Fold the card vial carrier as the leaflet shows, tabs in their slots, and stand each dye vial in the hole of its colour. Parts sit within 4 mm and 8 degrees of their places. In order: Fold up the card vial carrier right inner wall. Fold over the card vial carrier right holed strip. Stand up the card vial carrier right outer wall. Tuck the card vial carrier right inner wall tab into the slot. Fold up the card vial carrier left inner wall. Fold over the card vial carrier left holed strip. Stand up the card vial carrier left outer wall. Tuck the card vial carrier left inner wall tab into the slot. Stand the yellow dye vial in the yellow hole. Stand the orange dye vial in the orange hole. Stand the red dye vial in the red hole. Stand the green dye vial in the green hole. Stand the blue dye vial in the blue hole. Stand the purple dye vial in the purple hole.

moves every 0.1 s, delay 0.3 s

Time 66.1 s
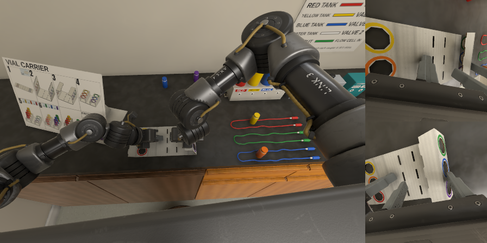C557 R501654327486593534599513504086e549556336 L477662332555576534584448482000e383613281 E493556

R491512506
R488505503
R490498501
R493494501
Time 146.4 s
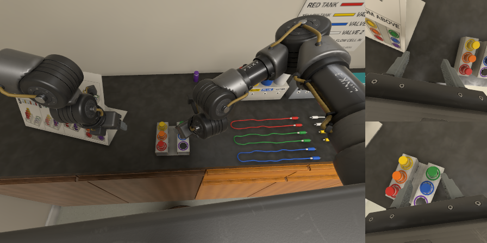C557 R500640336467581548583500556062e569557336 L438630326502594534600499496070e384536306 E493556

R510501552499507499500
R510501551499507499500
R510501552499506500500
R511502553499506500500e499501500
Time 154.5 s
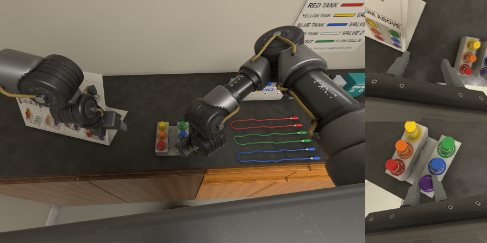C557 R499651320468586539577500563026e559564336 L438631326502594534600499496070e384536306 E493556

hold
hold
R501500500500500500518
hold
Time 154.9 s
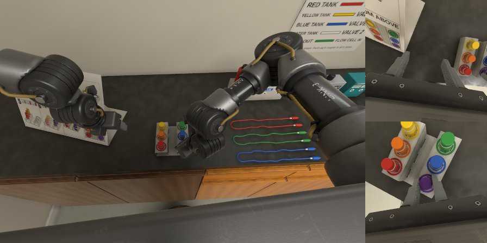C557 R499653320467586539577500563026e560567335 L438630326502594534600500496070e383536306 E493556

hold
hold
R499498500
R499486500
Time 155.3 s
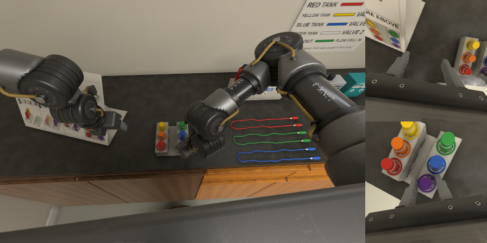C557 R499653320467586539577500563044e560567335 L437630326502594534600500496070e383536306 E493556

R501473500
R508464502500502500500e491455502
R518463504499504499500e502453501
R531470507496509498500e514450499
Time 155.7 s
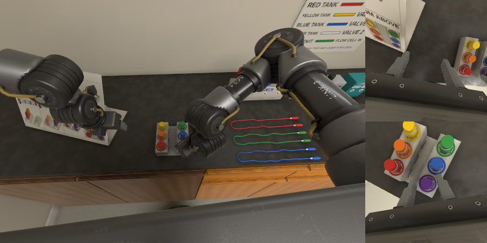C557 R499649320467586539577500563044e559565336 L438631326502594534600500496070e383536306 E493556

R543480510494514497500e524455497
R550487512493516496500e537468496
R553490512493516496500e547478494
R549492511493515496500
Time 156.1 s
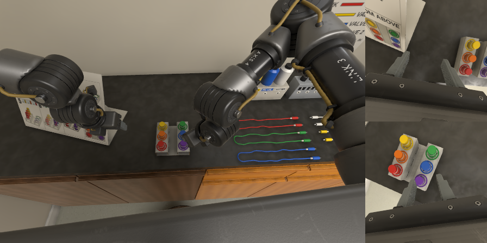C557 R508636322472588539583501556044e560546336 L438630326502594534600499496070e384536306 E493556

R545492510494514497500
R535493508496511497500e539495491
R526495505497508498500e528497492
R514498503498504499500e515498495
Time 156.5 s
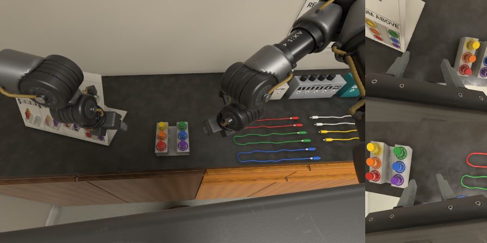C557 R528632326485592535593501537044e577535333 L437630326502594534600500496070e383536306 E493556

Re506499498
hold
hold
hold
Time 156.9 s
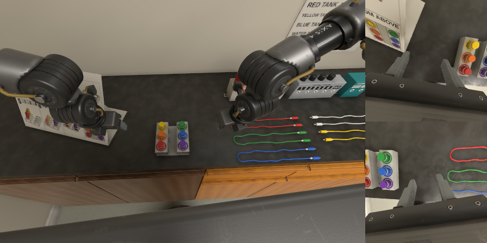C557 R538630328490594533596501527044e590533330 L437630326502594534600500496070e383536306 E493556

hold
hold
hold
hold
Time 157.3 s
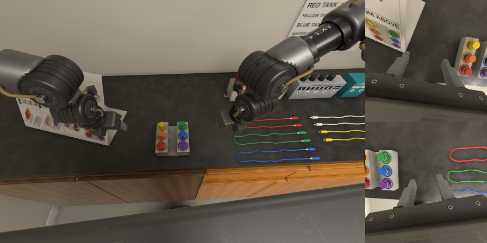C557 R538630328490594533596500527044e591534330 L438631326502594534600499496070e383536306 E493556

hold
hold
hold
hold
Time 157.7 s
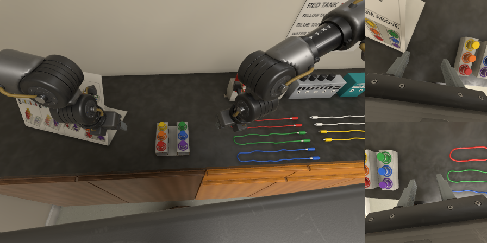C557 R538630328490594533596500528044e590534330 L438631326502594534600500496070e383536306 E493556

hold
hold
hold
hold
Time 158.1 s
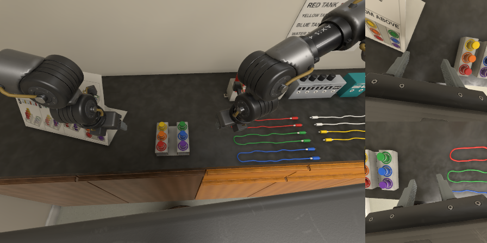C557 R538630328490594533596500528044e591534330 L438631326502594534600500496070e383536306 E493556

done
